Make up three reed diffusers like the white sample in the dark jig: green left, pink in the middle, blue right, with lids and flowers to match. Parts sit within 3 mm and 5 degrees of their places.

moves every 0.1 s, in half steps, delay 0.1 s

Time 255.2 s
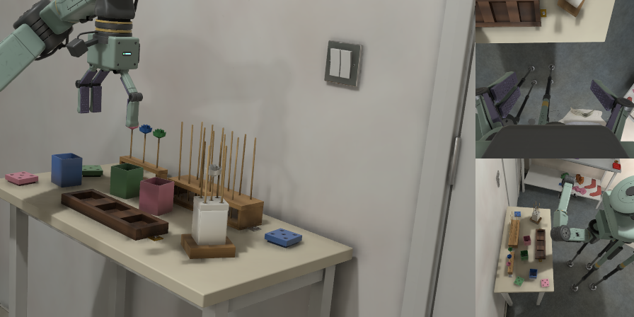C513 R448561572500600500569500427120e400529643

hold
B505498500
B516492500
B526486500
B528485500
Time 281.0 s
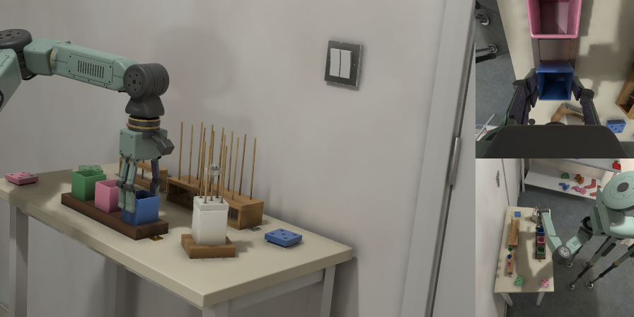C513 R459610616500600500572500570055e379547660

hold
R500500500
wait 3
R500500500500500500510
R500500500500500500507
hold
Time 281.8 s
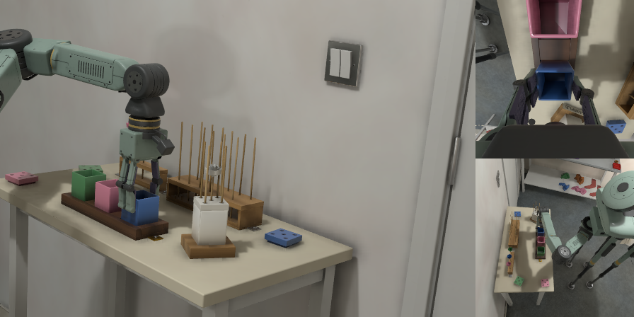C513 R459610616500600500572500570059e379547660

hold
R500492500500500500506
R500472500
R497454504500500500507
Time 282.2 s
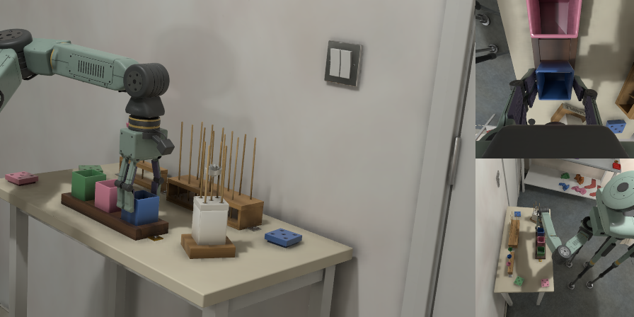C513 R459609616500600500572500570066e379546659

R494450512
R488454530
R477470559498502501500
R469482583500506500500
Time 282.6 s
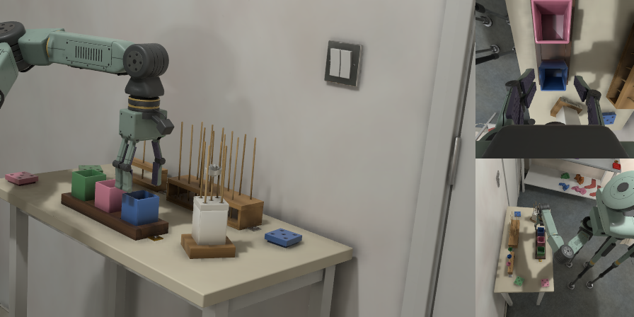C513 R457599619501600500572500570070e376543658

R465494594500510500500
R464502597501512502500
R463506599501512502500
R463508599503514501500
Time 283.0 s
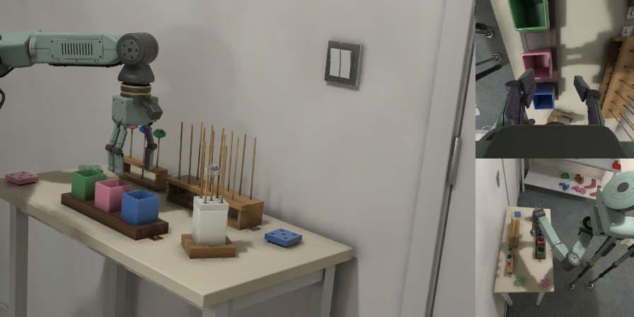C513 R450597639500600499576500565070e362548658

R462510598503516501500
R460512599500516500500
R460518597500516500500e464512490
R457520591503516501500e466490485
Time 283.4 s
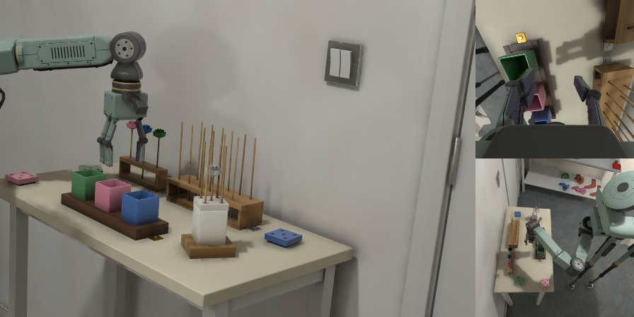C513 R442599660500600499583500556070e352555657

R454520590503516501500e472494487
R453520593502516499500
R453522593502516499500
R454522590503516501500
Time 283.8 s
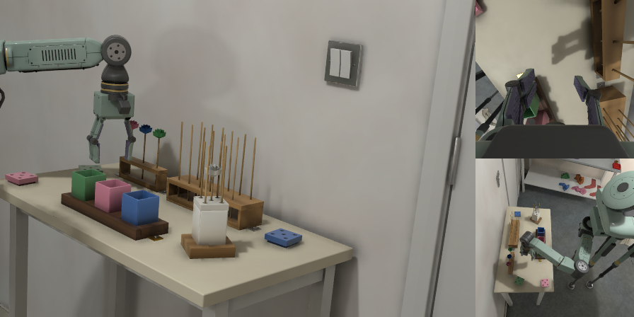C513 R432604681501600499589500545070e346555655

R453524593503514501500
R454524590501512502500
R454526590501512502500
R460526583502510499500
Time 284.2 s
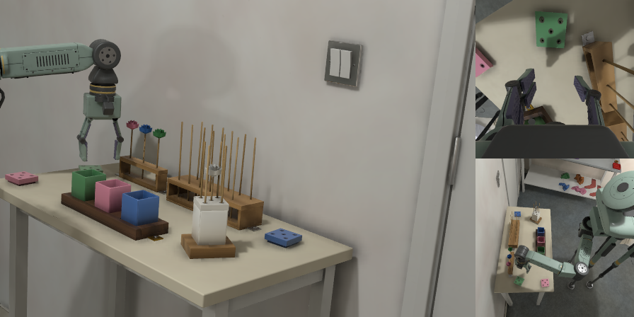C513 R421609701500600499594500535070e345560655

R470524563
R479520543
R492512521
R501506506
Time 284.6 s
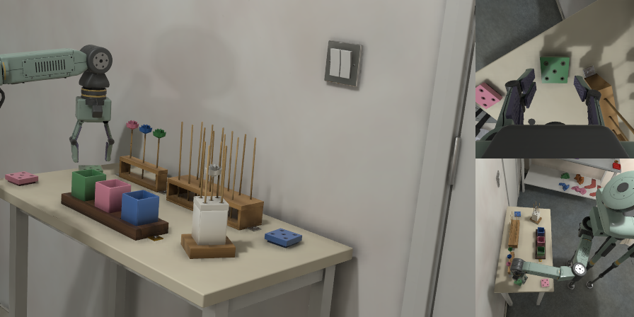C513 R414614715500600499595500531070e346563656

hold
hold
R500500500
hold
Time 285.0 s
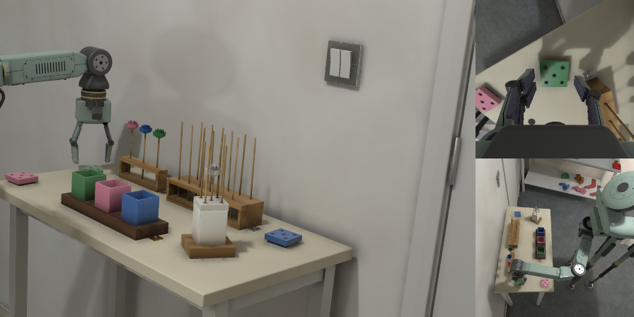C513 R414615716500600500595500531070e347563656

R500506500
R498526501
R498538501500500500480
R500526500
R500508500
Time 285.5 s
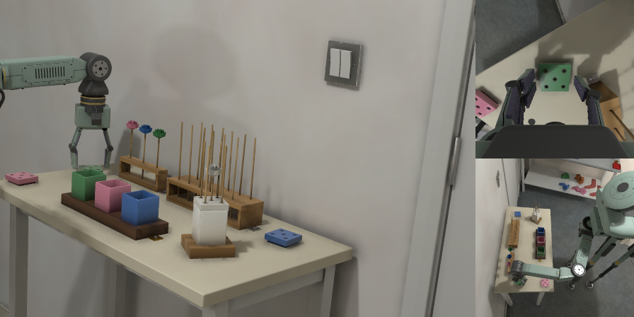C513 R414620716500600500595500531069e346566656

hold
hold
hold
hold
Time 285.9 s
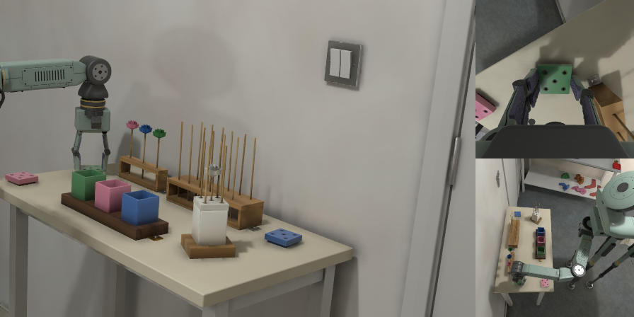C513 R414621716500600500595500531056e346566656

R501486493500498500492
R503472479500496500500
R507460455500492500500
R509452431500488500500
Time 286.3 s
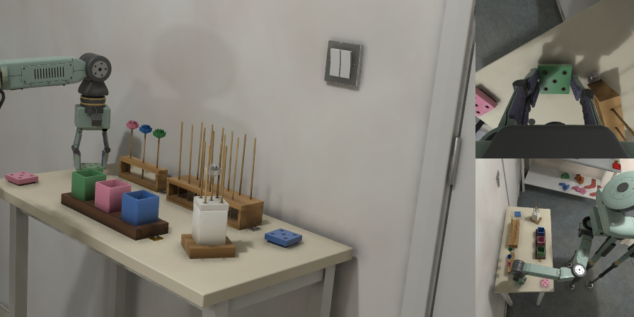C513 R414618714500600500595500532055e345564656

R511450420500484500500
R511450417498482501500
R513452416498480501500
R518452412498478501500
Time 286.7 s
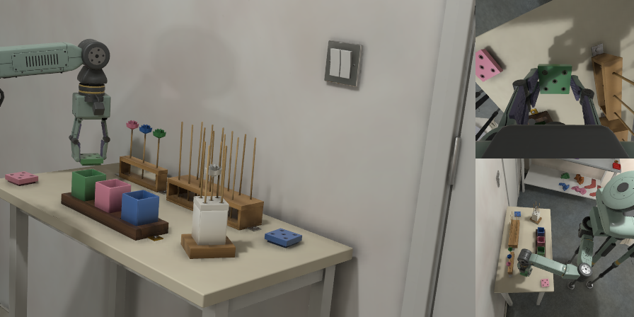C513 R416608698500600501590499543055e339558652

R518458407497478499500
R518468407497478499500
R517480406497478499500
R518490403498480501500
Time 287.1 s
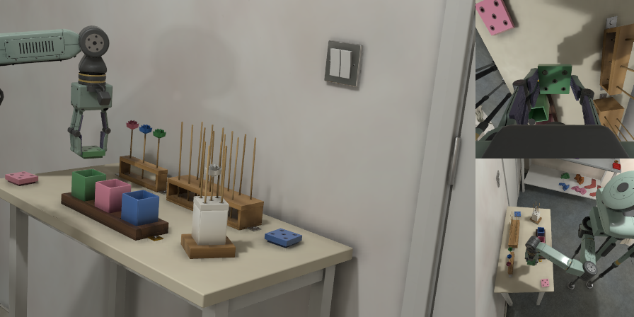C513 R420599678500600501582499557055e335552648

R518500403498482501500
R516504408497484499500
R513508425497490499500
R508510447497494499500
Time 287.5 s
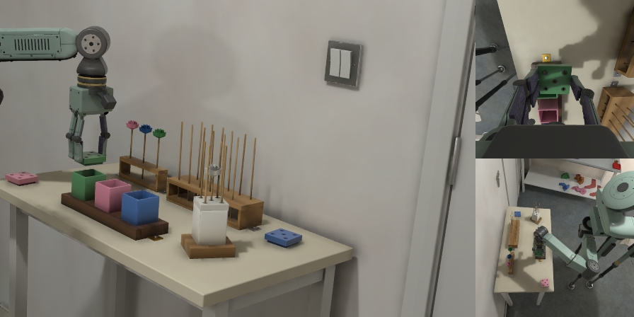C513 R423598658500600501573500568055e334548646

R505508473
R503506492
R502502499500500500500
R500500500
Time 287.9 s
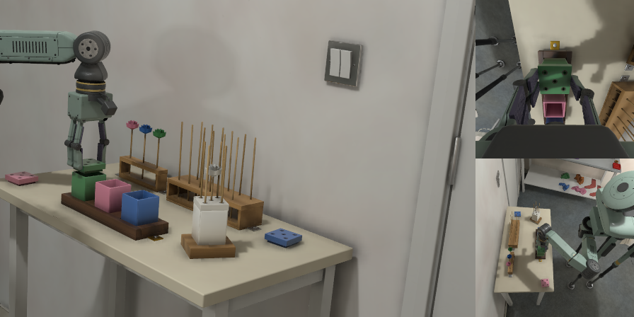C513 R425600651500600500571500570055e335547646

hold
hold
hold
R502500499
R505502496
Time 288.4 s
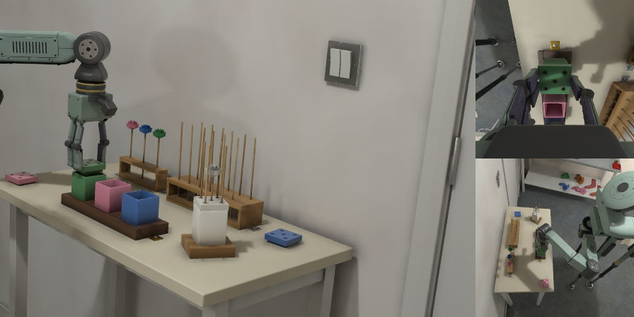C513 R425600650500600500571500570055e334547646

R506502493
R503504496
R502504499
R500506500
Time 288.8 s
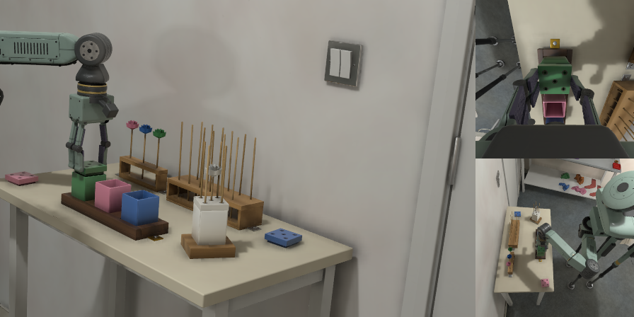C513 R425601650500600500571500570055e335547647

R500510500
R500510500
R500508500
hold
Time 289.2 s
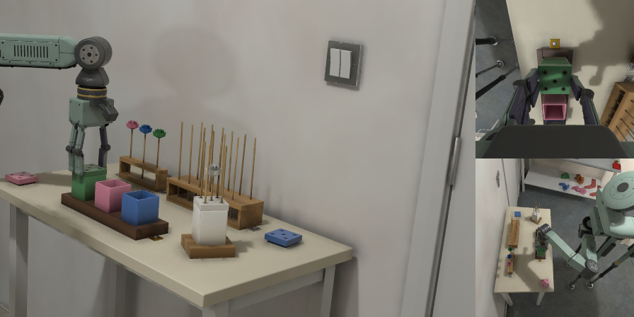C513 R426603650500600500572500570055e335548647

hold
R500500500
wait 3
R500500500500500500510
R500500500500500500507
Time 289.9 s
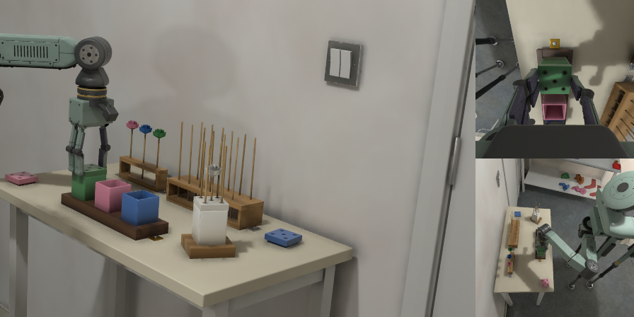C513 R425603650500600500571500570055e335548647

hold
hold
R500496500500500500508
R498484501
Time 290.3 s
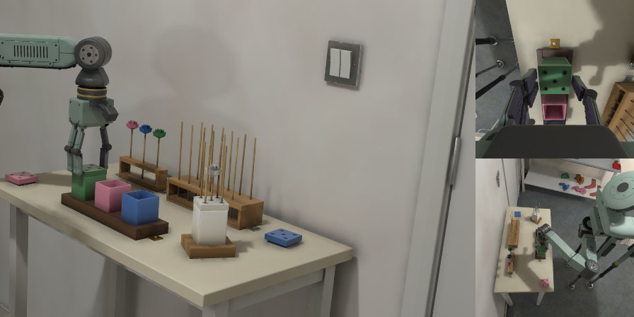C513 R425603650500600500571500570062e335548647

R492474506
R469478524
R447486543500498500500
R430494558500496500500
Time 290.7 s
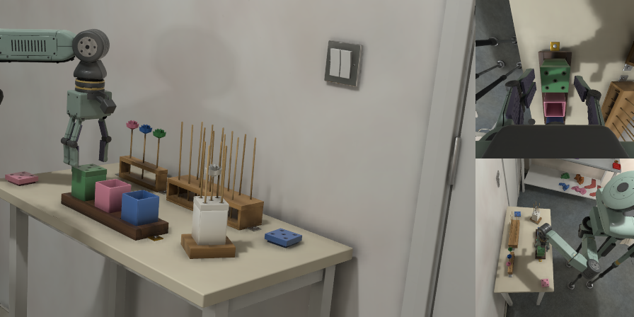C513 R423598652500600500571500570070e333547645

R418504565500494500500
R414518565500492500500
R415532563501492502500
R418542561501492502500
